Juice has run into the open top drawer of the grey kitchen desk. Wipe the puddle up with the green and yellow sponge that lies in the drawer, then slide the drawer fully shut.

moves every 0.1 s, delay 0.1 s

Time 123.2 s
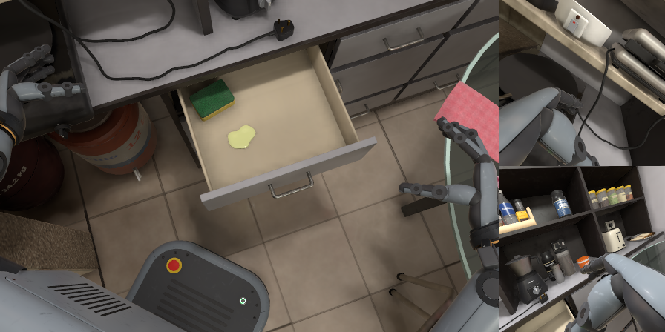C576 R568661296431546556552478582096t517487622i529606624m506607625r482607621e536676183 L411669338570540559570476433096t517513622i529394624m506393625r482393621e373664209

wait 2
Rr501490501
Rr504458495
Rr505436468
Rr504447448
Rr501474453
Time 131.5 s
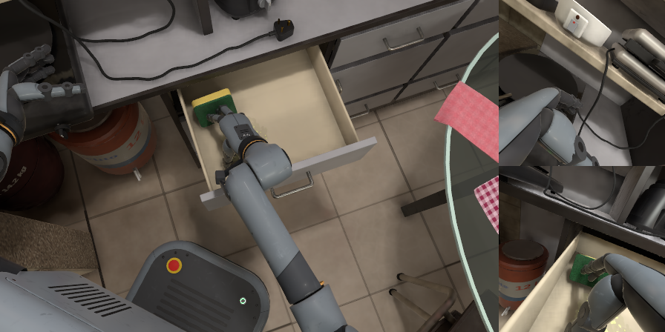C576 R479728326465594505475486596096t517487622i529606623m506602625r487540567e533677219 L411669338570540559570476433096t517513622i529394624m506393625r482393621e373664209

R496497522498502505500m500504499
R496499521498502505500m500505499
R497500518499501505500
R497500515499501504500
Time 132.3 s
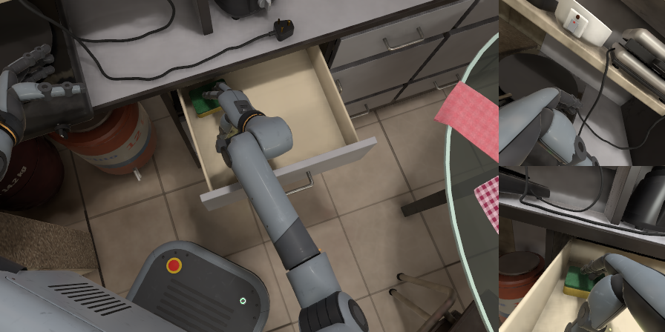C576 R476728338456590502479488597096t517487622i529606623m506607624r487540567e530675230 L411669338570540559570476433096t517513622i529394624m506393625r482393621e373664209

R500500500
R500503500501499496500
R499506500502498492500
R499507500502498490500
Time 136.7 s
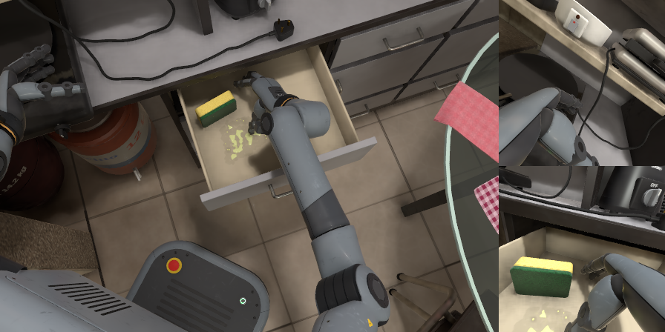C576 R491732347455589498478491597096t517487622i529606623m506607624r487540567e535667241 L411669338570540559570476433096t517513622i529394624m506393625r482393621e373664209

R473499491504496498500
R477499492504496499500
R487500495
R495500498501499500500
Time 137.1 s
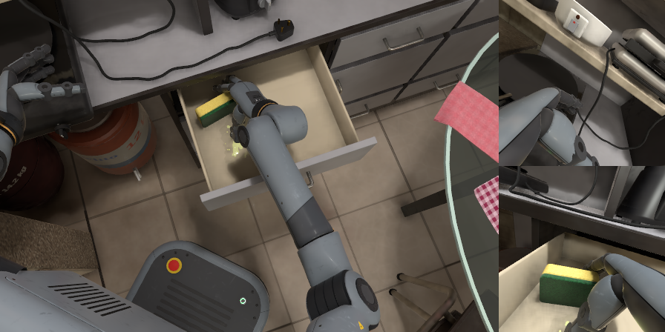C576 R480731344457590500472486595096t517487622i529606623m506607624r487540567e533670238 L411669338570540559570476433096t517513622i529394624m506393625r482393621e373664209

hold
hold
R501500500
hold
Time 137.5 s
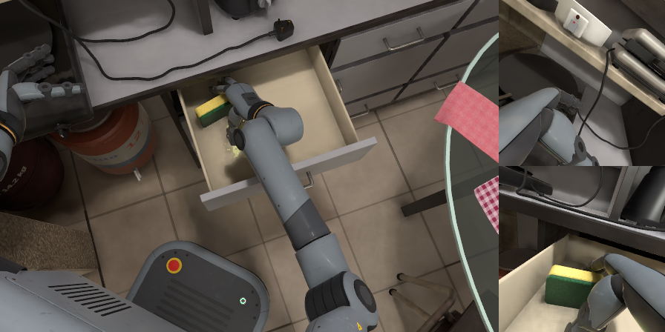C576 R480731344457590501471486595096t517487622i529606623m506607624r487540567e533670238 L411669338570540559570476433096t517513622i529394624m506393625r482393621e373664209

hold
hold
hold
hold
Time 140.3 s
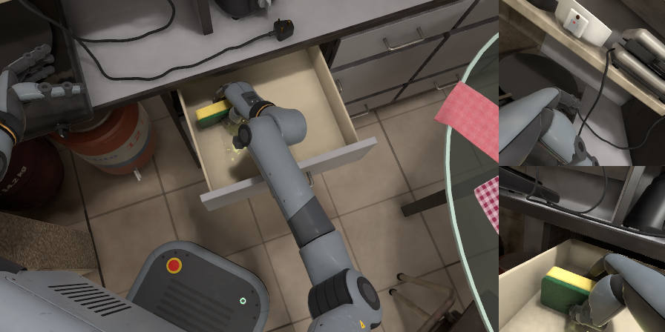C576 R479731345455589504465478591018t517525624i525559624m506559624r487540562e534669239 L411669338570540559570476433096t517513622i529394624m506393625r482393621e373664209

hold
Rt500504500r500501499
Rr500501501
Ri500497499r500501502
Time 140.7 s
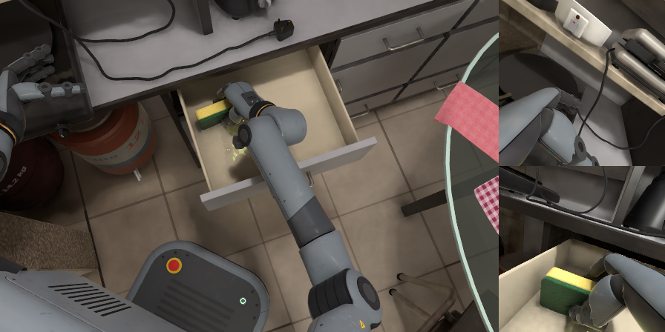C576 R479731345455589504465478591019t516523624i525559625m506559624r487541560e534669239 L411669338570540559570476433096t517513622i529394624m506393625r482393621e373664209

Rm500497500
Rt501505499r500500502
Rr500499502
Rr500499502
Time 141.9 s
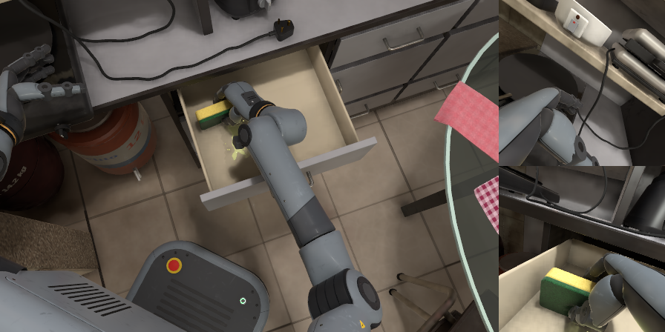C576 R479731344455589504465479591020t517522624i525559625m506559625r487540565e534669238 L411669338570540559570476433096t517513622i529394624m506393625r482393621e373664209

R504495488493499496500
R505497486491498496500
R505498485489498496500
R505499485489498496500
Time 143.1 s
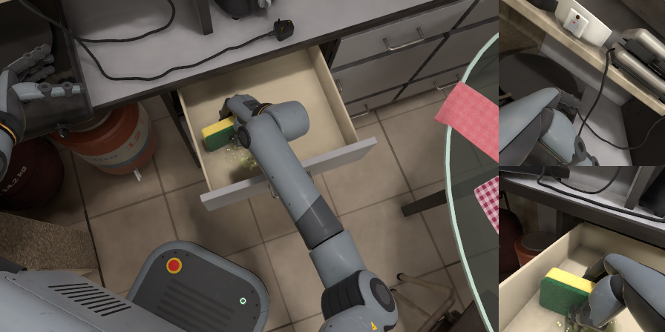C576 R483731333467592479460506591020t517522624i525559625m506559625r487540565e539666239 L411669338570540559570476433096t517513622i529394624m506393625r482393621e373664209

hold
hold
hold
hold
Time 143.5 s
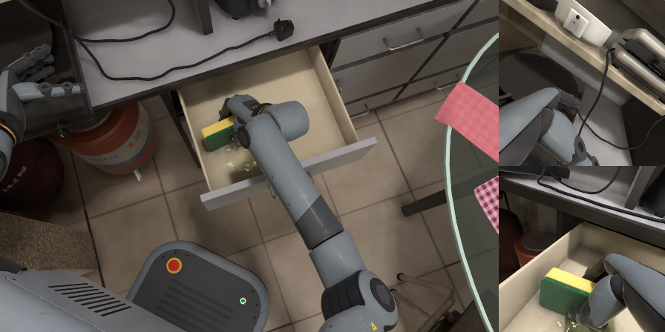C576 R483731333467592479459506591020t517522624i525559625m506558625r487540565e539666239 L411669338570540559570476433096t517513622i529394624m506393625r482393621e373664209

hold
hold
hold
hold
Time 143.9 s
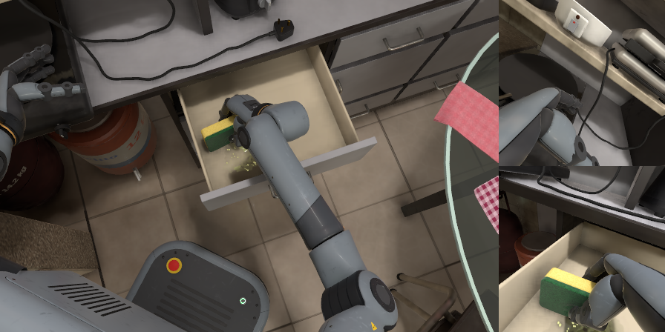C576 R483731333467592479459506591020t517522624i525559625m506558625r487540565e539666239 L411669338570540559570476433096t517513622i529394624m506393625r482393621e373664209

hold
hold
R500499501m500498499
R500499503t500499501i500505502m500506501
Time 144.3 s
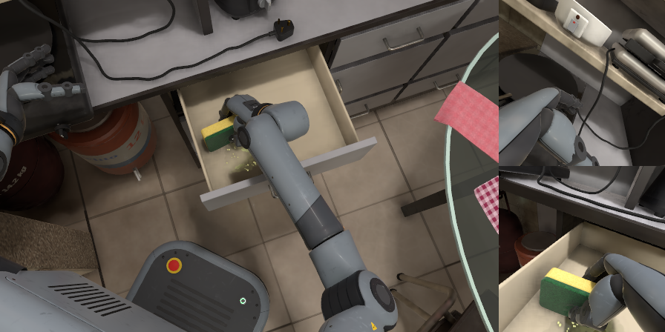C576 R483731333467592479459506591020t517522624i525559625m506558625r487540565e539666239 L411669338570540559570476433096t517513622i529394624m506393625r482393621e373664209

R499498504t500485502i502524503m500524502r500500501
R499497504502500501500t500474500i503536500m500538500
R498496504503502502500t500474498i503531499r500500501
R497496505504504502500i502522497m500522497r500500501e501501497
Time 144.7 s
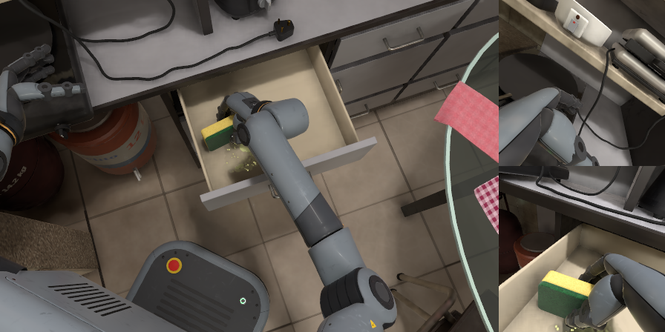C576 R483730334466592481460504591065t517504626i527586627m506587627r487540566e538666239 L411669338570540559570476433096t517513622i529394624m506393625r482393621e373664209

R496495507504504502500m500509498
R496495507505503503500
R495495506504502504500
R494496504504502504500
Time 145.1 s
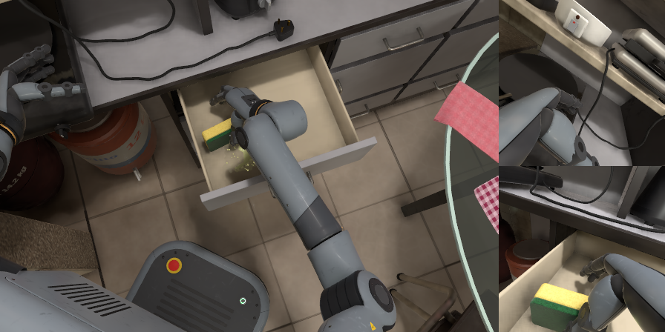C576 R481728337461591488465497593092t516493623i529601625m506601625r487540567e538667238 L411669338570540559570476433096t517513622i529394624m506393625r482393621e373663209

R494498503503502504500
R494499501503502504500
R495501499503502503500
R496502497
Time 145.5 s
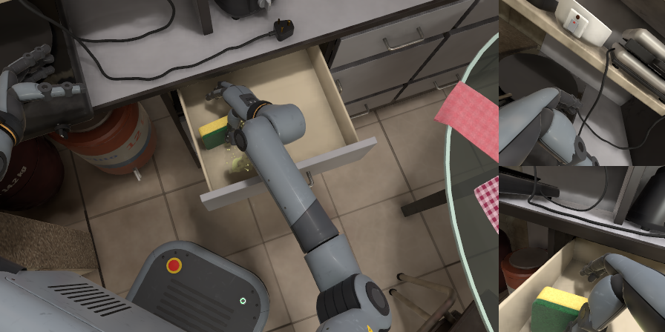C576 R478727339456589494468491594092t516492623i529601625m506601625r487540567e536669236 L411669338570540559570476433096t517513622i529394624m506393625r482393621e373663209

R498501498501500500500
R499500499
hold
hold
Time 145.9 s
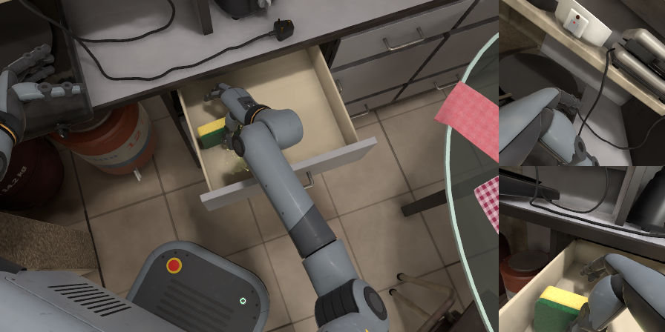C576 R477727338455589495468489594092t516492623i529601625m506601625r487540567e536669235 L411669338570540559570476433096t517513622i529394624m506393625r482393621e373663209

R500500500
hold
hold
hold
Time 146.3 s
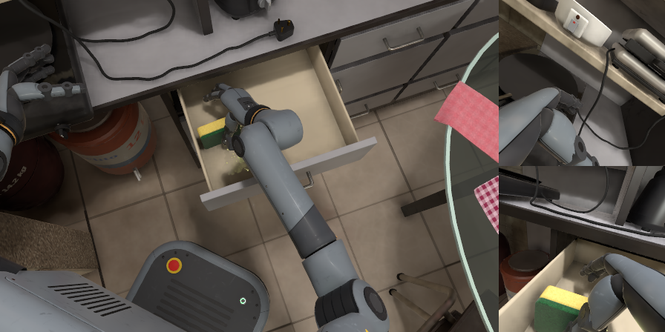C576 R477727338455589495468489594092t516492623i529601625m506601625r487540567e536669235 L411669338570540559570476433096t517513622i529394624m506393625r482393621e373663209

hold
R501498497503503500500t500506500i500496500m500495500
R502495495506505501500t500512500i499490500m500489500
R503494494506506501500t500513500i499490499m500488500
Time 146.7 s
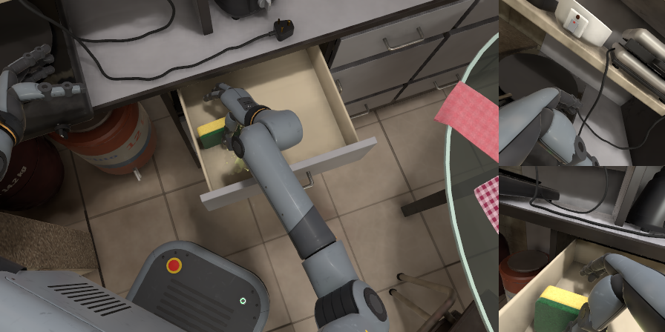C576 R478727337455589499471486595087t517495624i528598625m506598625r487540567e536671231 L411669338570540559570476433096t517513622i529394624m506393625r482393621e373664209

R503493494506505502500t500512500i499491499m500488500
R503495493506505501500t500506500i499490500m500488500
R504496493506505500500t500507500i499494500m500495500
R502497494506505501500t500506500i499495500m500495500
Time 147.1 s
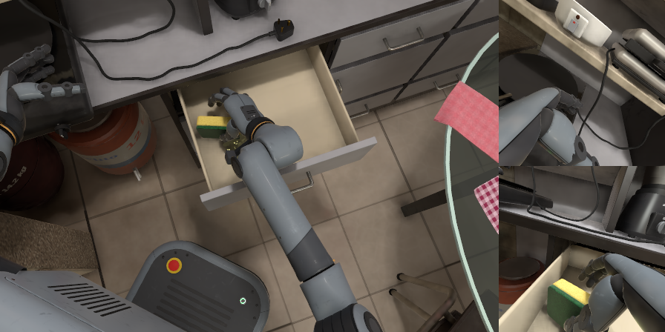C576 R479724335454588511479477595060t517508623i527585625m506583625r487540567e535675222 L411669338570540559570476433096t517513622i529394624m506393625r482393621e373663209

R502497496506505502500t500501500i500500499m500499500
R500496500506505502500t500504500i500498500m500496500r500500499
R498495505505504501500t500501500i500498500m500499500r500501500
R497494509504504501500t500503500m500499500r500500499
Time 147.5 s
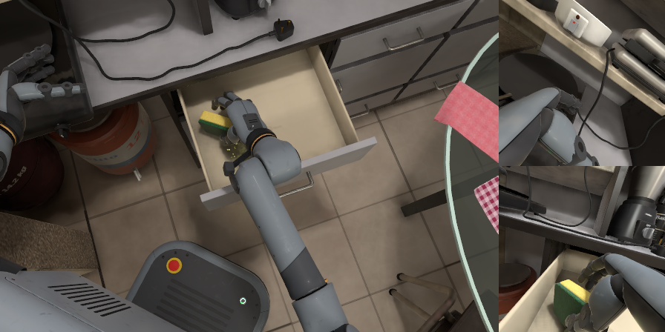C576 R480722334453585522486468594053t517512624i527582624m506580625r487540566e531678217 L411669338570540559570476433096t517513622i529394624m506393625r482393621e373663209

R497494511504504501500t500507499i500496500m500497499r500500498
R496496512503503501500t500501500i500499500m500501500r500500501
R497498511502502500500t500499500m500501500r500500501
R498498507
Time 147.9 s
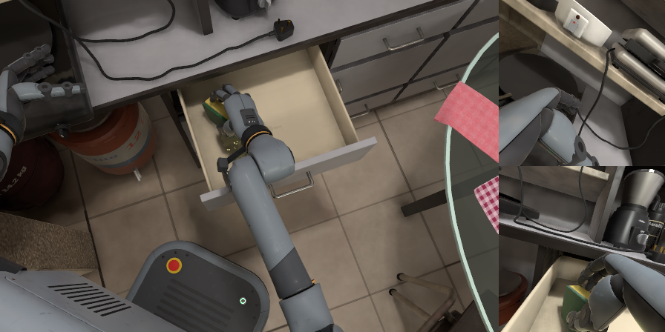C576 R478720340453584529491463593047t517516623i527579624m506579624r487540566e526680219 L411669338570540559570476433096t517513622i529394624m506393625r482393621e373663209

hold
hold
hold
hold
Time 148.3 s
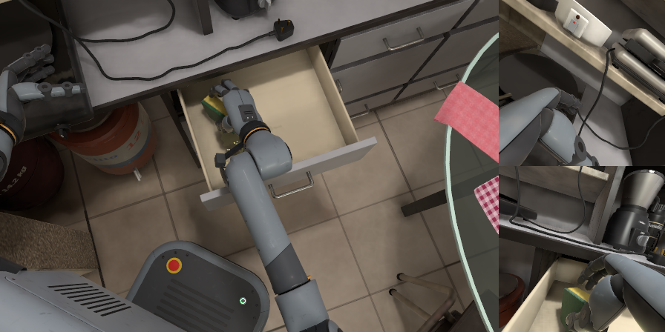C576 R478720341454584529492463593050t517514623i527580624m506580624r487540567e525680219 L411669338570540559570476433096t517513622i529394624m506393625r482393621e373663209

hold
hold
hold
hold
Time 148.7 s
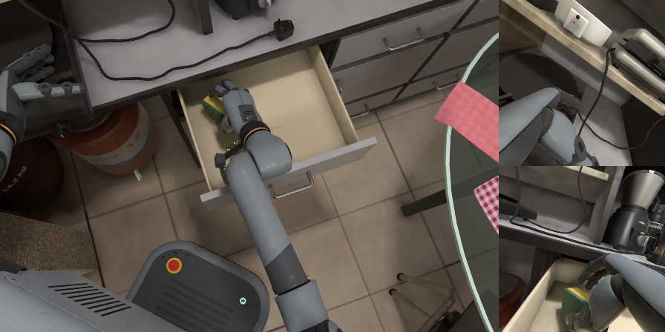C576 R478720341454584529492463593050t517514623i527580624m506580624r487540567e525680219 L411669338570540559570476433096t517513622i529394624m506393625r482393621e373663209

hold
hold
R500500501e509497503
Re520492507
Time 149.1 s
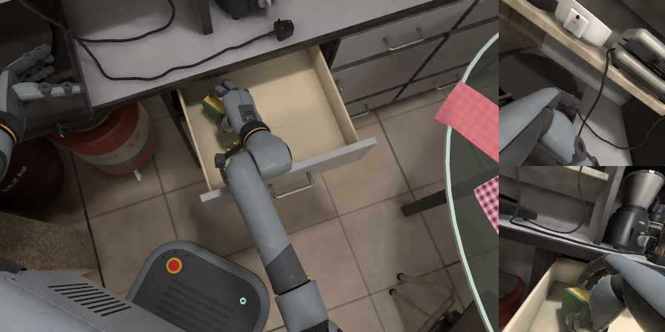C576 R478720341453583529492463593050t517514623i527580624m506580624r487540567e527679219 L411669338570540559570476433096t517513622i529394624m506393625r482393621e373664209

Re526489509
Re526487510
Re523487510
Re519487510
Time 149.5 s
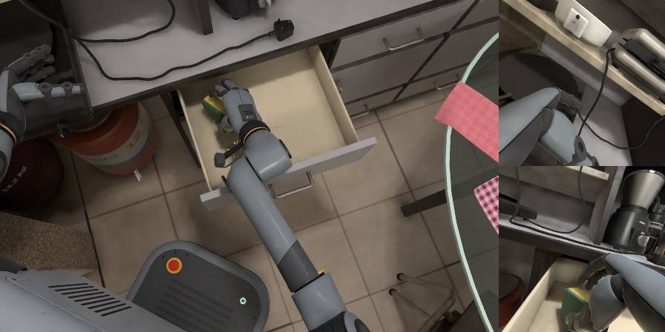C576 R478720341454584529492463593050t517514623i527580624m506580624r487540567e537674224 L411669338570540559570476433096t517513622i529394624m506393625r482393621e373664209

Re516488510
Re514489510
R500499500500500501500e513489509
Re511490509
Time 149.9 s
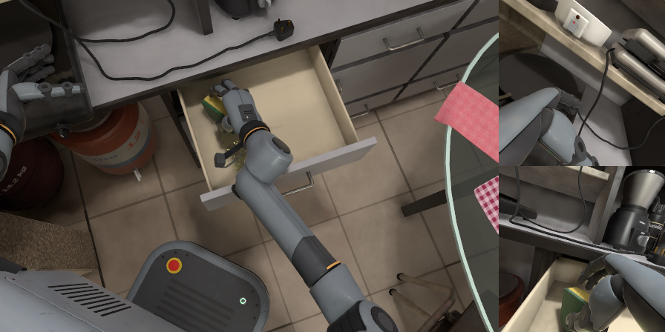C576 R478720341454584529492463593050t517514623i527580624m506580624r487540567e543669228 L411669338570540559570476433096t517513622i529394624m506393625r482393621e373664209

Re509490508
Re508491508
R504504499t500494500i501506500m500506500e507493505
R505506499t500489500i501511500m500511500
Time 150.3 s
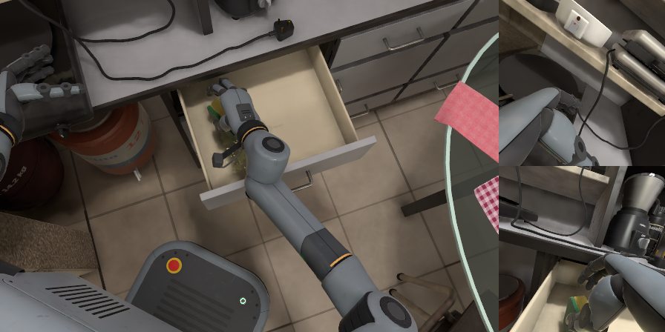C576 R476718341453583530492462592050t517514623i527580624m506580624r487540567e546665232 L410669337570540559570476433096t517513622i529394624m506393625r482393621e373663209

R505505497t500484500i501516500m500516500
R503501494t500483500i501513501m500516500 L501500501
R502498494500502500500i501509500
R502498497498507498500i500505500
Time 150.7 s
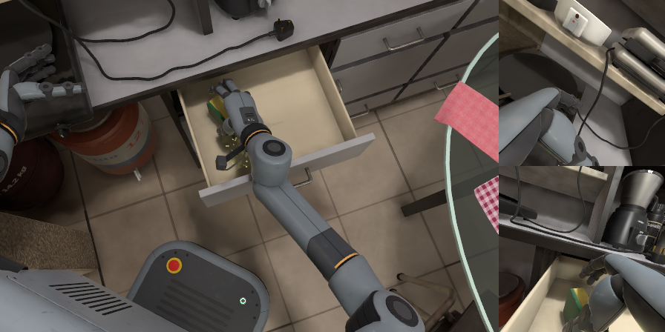C576 R479720339454584530492463593086t517495624i528597625m506598625r487540567e548666229 L411669338570540559570476433096t517513622i529394624m506393625r482393621e373664209

R504499500496511496500t500499500 L500500500
R505499501496514496500
R506500501496516496500e498499504
R505500500495516497500e496501505
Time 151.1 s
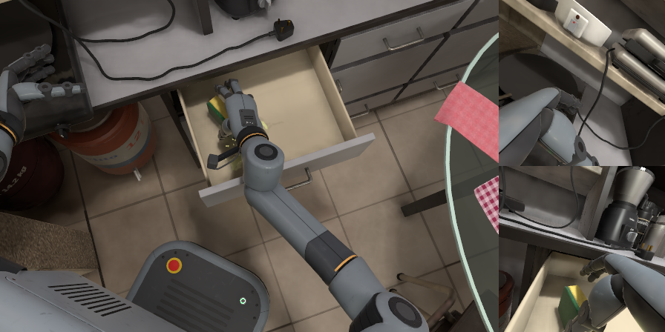C576 R481720339463587533508468594092t517492623i529601625m506601625r487540567e548665230 L411669338570540559570476433096t517513622i529394624m506393625r482393621e373664209

R503500500495516498500e491505504
R503503499495517499500
R503503500495517500500
R503503500495517500500
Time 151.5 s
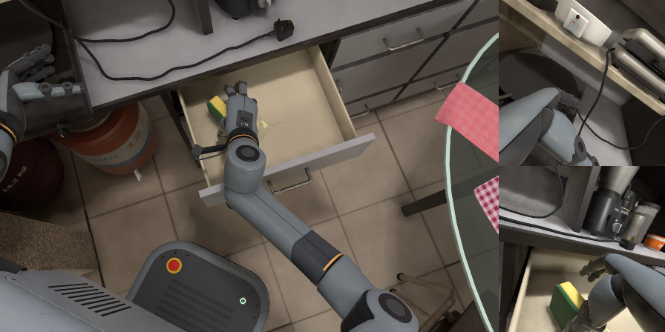C576 R483720339474590534530475592092t517492624i529601625m506601625r487540567e543668231 L411669338570540559570476433096t517513622i529394624m506393625r482393621e373664209

R503503500495517500500e484507506
R504502500495517500500
R503502500495517500500
R503503500495516499500
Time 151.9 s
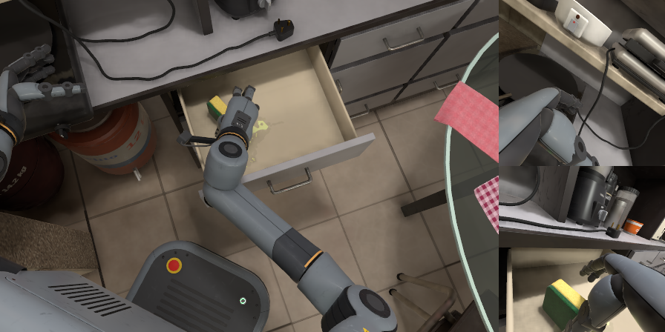C576 R485721339482593532553482583092t517492624i529601625m506601625r487540567e536671233 L411669338570540559570476433096t517513622i529394624m506393625r482393621e373664209

R503503500495514499500
R502502500496512500500
R501501500498508500500
hold
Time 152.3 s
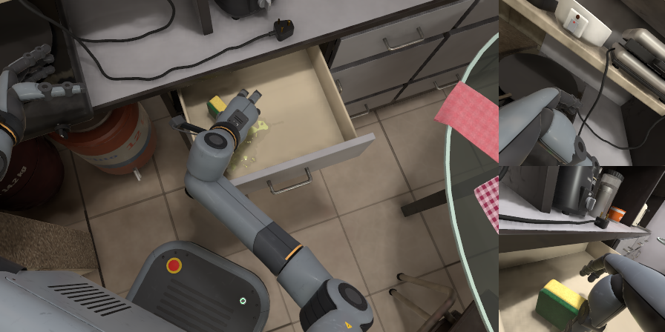C576 R486723339488595529569487571092t517492624i529601625m506601625r487540567e529673235 L411669338570540559570476433096t517513622i529394624m506393625r482393621e373664209

hold
hold
R501501504498503500500
R501503508497506501500
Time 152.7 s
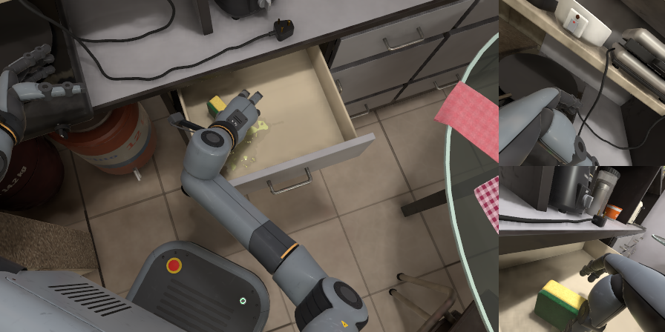C576 R486723339489595529570487570092t517492624i529601625m506601625r487540567e528673236 L411669338570540559570476433096t517513622i529394624m506393625r482393621e373664209

R502504511498506501500
R504503511499506501500e493495511
R508498511499505501500
R511493510500503501500
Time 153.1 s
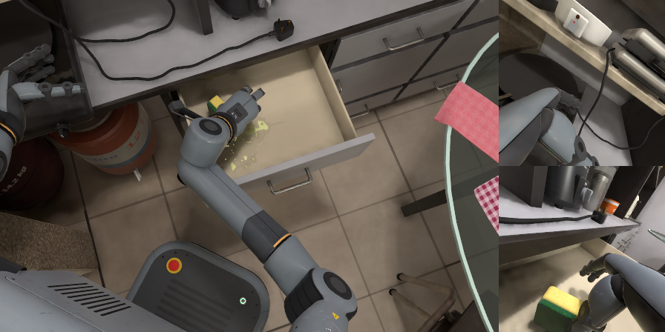C576 R488724344490596527576490564092t517492624i529601625m506601625r487540567e524671241 L411669338570540559570476433096t517513622i529394624m506393625r482393621e373664209

R513492510500502500500
R515493511500502500500
R516496512500502500500
R515499511500502500500
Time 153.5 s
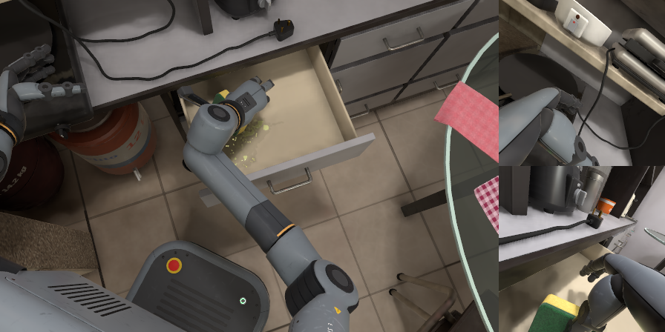C576 R494721348490596527579490561092t517492624i529601625m506601625r487540567e525669243 L411669338570540559570476433096t517513622i529394624m506393625r482393621e373664209

R509499507
hold
hold
hold
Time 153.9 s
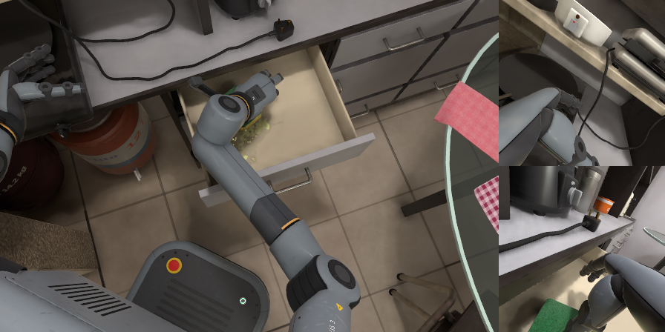C576 R497721351491596527579490560092t517492624i529601625m506601625r487540567e525668244 L411669338570540559570476433096t517513622i529394624m506393625r482393621e373664209

hold
hold
hold
hold
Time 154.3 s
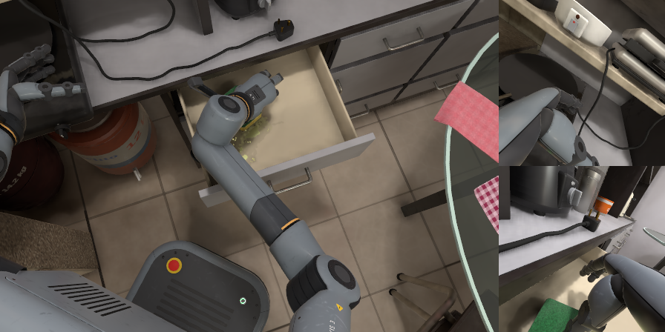C576 R497721351491596527579490560092t517492624i529601625m506601625r487540567e525668244 L411669338570540559570476433096t517513622i529394624m506393625r482393621e373664209

hold
hold
hold
R498500499m500499500
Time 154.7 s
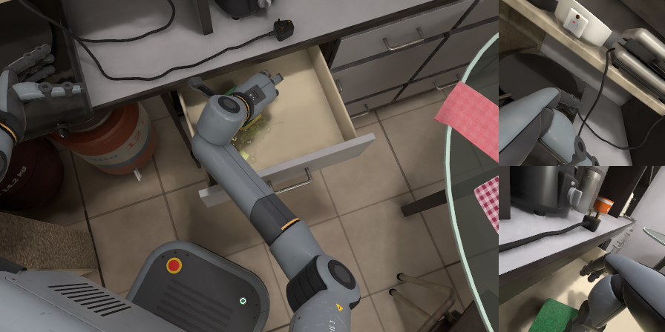C576 R497721351491596527579490560092t517492624i529601625m506601625r487540567e525668244 L411669338570540559570476433096t517513622i529394624m506393625r482393621e373664209

R492503495496497502500t500503501i500499500m500498500
R485507492493494504500t500512502i500494501m500494500r500500498
R484514492492494505500t500504501i500499500m500498500r500499500
R487520493493495504500t500512502i500494501m500494500r500500498
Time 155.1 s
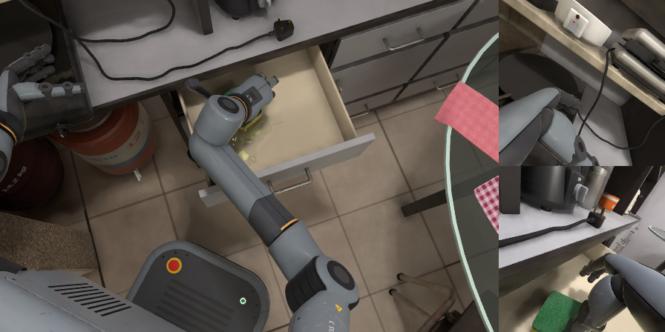C576 R492723348486597520576497565083t517499625i528598625m506597625r487540566e524669244 L411669338570540559570476433096t517513622i529394624m506393625r482393621e373664209

R493520497496497502500t500495498i500502499m500502500r500500501
R498517500e498499502
R500513500t500492498
R501509500
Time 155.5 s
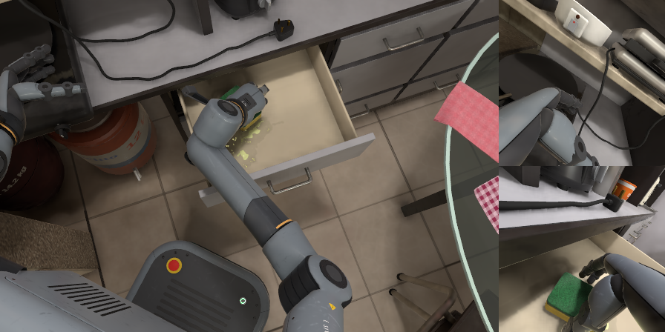C576 R490731347483597515574503567085t517497624i528598625m506598625r487540566e522669244 L411669338570540559570476433096t517513622i529394624m506393625r482393621e373664209

hold
hold
hold
hold
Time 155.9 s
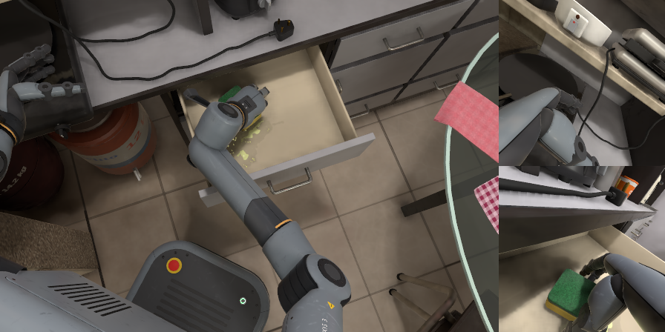C576 R490733347483597515574503567088t517494624i528599625m506599625r487540566e522669244 L411669338570540559570476433096t517513622i529394624m506393625r482393621e373664209

R500501500
R500503500
R500505500
R500500500
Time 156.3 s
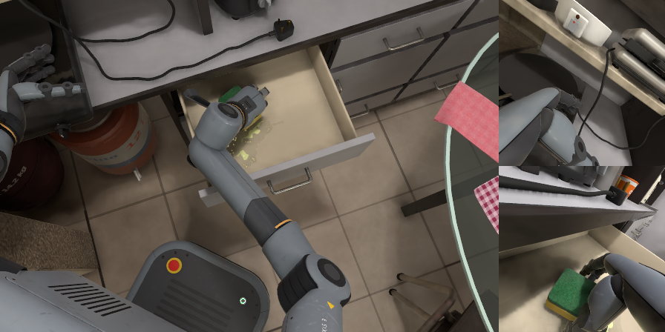C576 R490734347483597515574502567088t517494624i528599625m506598624r487540566e522669244 L411669338570540559570476433096t517513622i529394624m506393625r482393621e373664209

hold
hold
hold
hold
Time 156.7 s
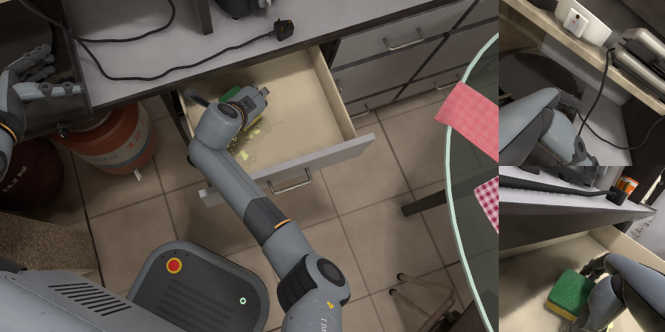C576 R490734347483597515574503567088t517494624i528599625m506599624r487540566e522669244 L411669338570540559570476433096t517513622i529394624m506393625r482393621e373664209

hold
R500495500t500502500i500498500m500498500
R500491500t500507500i499492500m500493500
R500493500t500512500i499487500m500488500
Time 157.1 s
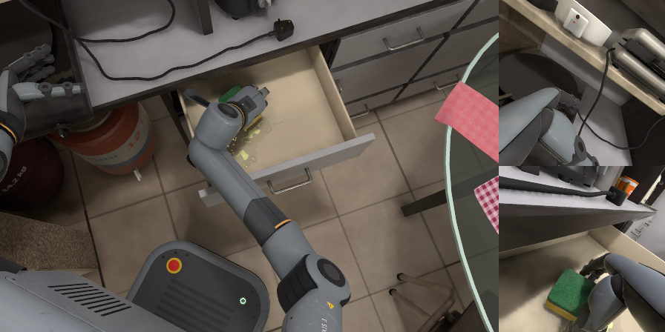C576 R490732347483597515574503567086t517496624i528598625m506598624r487540566e522669244 L411669338570540559570476433096t517513622i529394624m506393625r482393621e373664209

Rt500512500i499488500m500488500
Rt500511500i499488500m500488500
Rt500510500i499495500m500490500
Rt500504500i500495500m500495500
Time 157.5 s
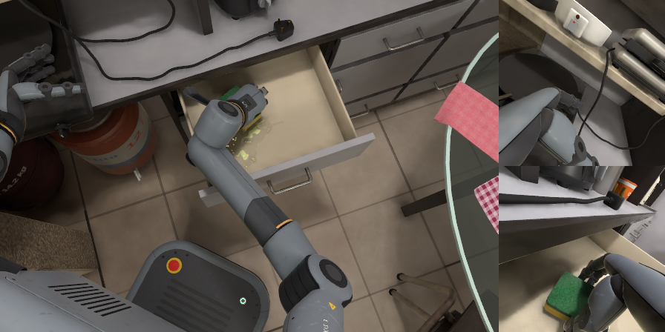C576 R490731347483597515574503567059t517508624i527583625m506584625r487540566e522669244 L411669338570540559570476433096t517513622i529394624m506393625r482393621e373664209

Rt500504500i500495500m500495500
hold
Rt500504500
hold
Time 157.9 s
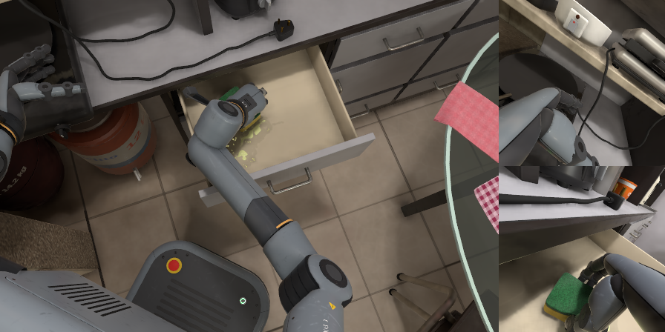C576 R490731347483597515574503567054t517510624i527580625m506580625r487540566e522669244 L411669338570540559570476433096t517513622i529394624m506393625r482393621e373664209

Rt500505500
hold
hold
Rt501507500i500496500m500496499
